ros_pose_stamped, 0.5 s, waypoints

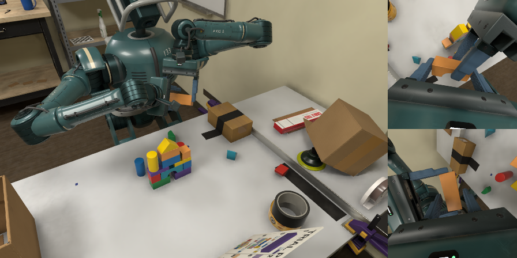R 333 -18 276, -38 76 -53, 39 -39 -84, 50. L 333 -3 280, 24 -23 -94, -71 -71 -1, 85. Base. Camera 999 -353 744, -67 41 -63, 52 85 0
right_pose: {position: {x: 0.3330, y: -0.0182, z: 0.2764}, orientation: {x: -0.830, y: -0.273, z: 0.069, w: 0.482}}
right_gripper: {position: 0.0500}
left_pose: {position: {x: 0.3326, y: -0.0028, z: 0.2799}, orientation: {x: 0.911, y: -0.377, z: 0.159, w: 0.060}}
left_gripper: {position: 0.0852}
base: {forward: 0.0000, left: 0.0000, turn_left: 0.000}

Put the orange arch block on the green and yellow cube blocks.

right_pose: {position: {x: 0.3295, y: -0.0111, z: 0.2708}, orientation: {x: -0.830, y: -0.273, z: 0.069, w: 0.482}}
right_gripper: {position: 0.0100}
left_pose: {position: {x: 0.3325, y: -0.0031, z: 0.2801}, orientation: {x: 0.910, y: -0.377, z: 0.159, w: 0.060}}
left_gripper: {position: 0.0757}
base: {forward: -0.0001, left: 0.0000, turn_left: 0.000}
